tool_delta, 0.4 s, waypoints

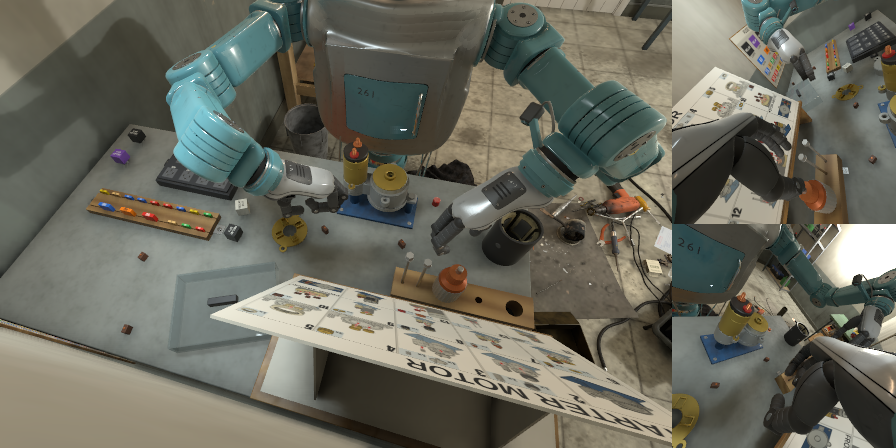R -54 475 313, 0 100 0, 99 0 15, 19, tips 17 23 107, 17 70 108, 6 44 74. L 173 447 246, -2 100 0, 92 2 38, 43, tips 15 -18 124, 24 -76 125, 6 -76 125. Base. Camera 668, -3 85 52, 100 4 0

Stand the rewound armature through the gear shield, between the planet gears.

R500500500500500500501t500500500i500500500m500500500 L471507528500499497501t500501500i500500500m500500500 B500500500
